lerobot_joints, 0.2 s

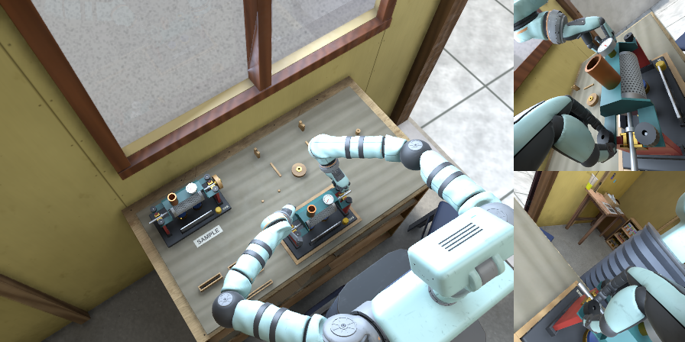R joints 70 24 -79 55 148 -127 -97, 440 -127 150, 0 -1 -100, -99 -10 0, 9, tips 12 23 105, 13 53 105, 6 36 56. L joints 56 49 -76 103 68 -47 30, 441 87 148, 0 1 -100, -58 81 1, 8, tips 13 -24 104, 13 -53 105, 5 -36 57. Torso joints 385. Base. Camera 50 435 1609, 37 -22 -90, -56 -83 -3
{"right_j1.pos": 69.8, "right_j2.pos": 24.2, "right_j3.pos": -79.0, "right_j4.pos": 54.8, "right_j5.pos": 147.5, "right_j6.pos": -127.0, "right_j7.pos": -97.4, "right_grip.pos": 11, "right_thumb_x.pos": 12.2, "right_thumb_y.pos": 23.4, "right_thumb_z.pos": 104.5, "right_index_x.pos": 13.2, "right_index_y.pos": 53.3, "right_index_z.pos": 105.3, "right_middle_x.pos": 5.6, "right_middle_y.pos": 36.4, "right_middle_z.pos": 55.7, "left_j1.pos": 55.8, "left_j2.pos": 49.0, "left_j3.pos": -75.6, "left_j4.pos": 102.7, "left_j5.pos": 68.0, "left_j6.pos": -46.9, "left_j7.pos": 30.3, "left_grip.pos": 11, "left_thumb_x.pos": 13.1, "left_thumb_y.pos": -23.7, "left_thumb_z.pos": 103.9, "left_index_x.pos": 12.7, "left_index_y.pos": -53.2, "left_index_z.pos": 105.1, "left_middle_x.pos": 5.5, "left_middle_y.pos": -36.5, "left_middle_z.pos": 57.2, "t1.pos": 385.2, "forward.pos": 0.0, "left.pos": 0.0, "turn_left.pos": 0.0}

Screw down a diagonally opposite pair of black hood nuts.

{"right_j1.pos": 67.1, "right_j2.pos": 29.3, "right_j3.pos": -75.9, "right_j4.pos": 57.9, "right_j5.pos": 147.4, "right_j6.pos": -114.7, "right_j7.pos": -87.1, "right_grip.pos": 0, "right_thumb_x.pos": 14.2, "right_thumb_y.pos": 30.4, "right_thumb_z.pos": 102.5, "right_index_x.pos": 13.8, "right_index_y.pos": 48.2, "right_index_z.pos": 104.2, "right_middle_x.pos": 5.5, "right_middle_y.pos": 37.4, "right_middle_z.pos": 54.7, "left_j1.pos": 61.0, "left_j2.pos": 48.3, "left_j3.pos": -79.6, "left_j4.pos": 93.8, "left_j5.pos": 100.5, "left_j6.pos": -43.2, "left_j7.pos": -16.2, "left_grip.pos": 0, "left_thumb_x.pos": 13.1, "left_thumb_y.pos": -31.7, "left_thumb_z.pos": 101.9, "left_index_x.pos": 14.7, "left_index_y.pos": -42.2, "left_index_z.pos": 102.1, "left_middle_x.pos": 5.5, "left_middle_y.pos": -36.4, "left_middle_z.pos": 55.0, "t1.pos": 385.2, "forward.pos": -0.1, "left.pos": -0.1, "turn_left.pos": 0.0}
